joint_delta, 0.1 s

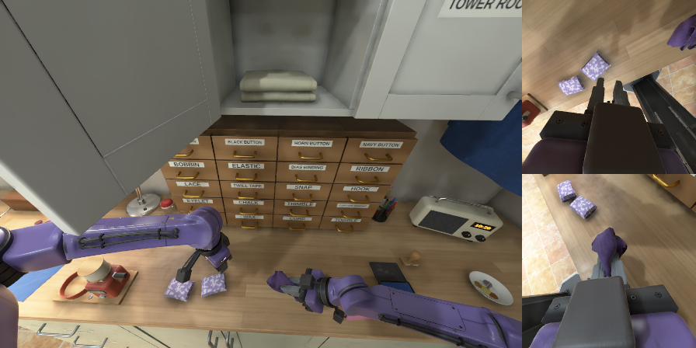R joints 41 75 101 138 -127 -28 17, 365 -95 883, 36 69 -63, 88 -47 0, 12. L joints 103 47 74 125 -63 -91 62, 400 113 962, 5 -5 -100, -68 -73 0, 20. Torso joints 776. Base. Head -2 37. Camera 137 -4 1507, 80 -3 -60, -4 -100 0

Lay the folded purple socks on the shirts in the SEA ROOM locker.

R564492572543579364632495 L501500500500501499500500 B500500500 E500499
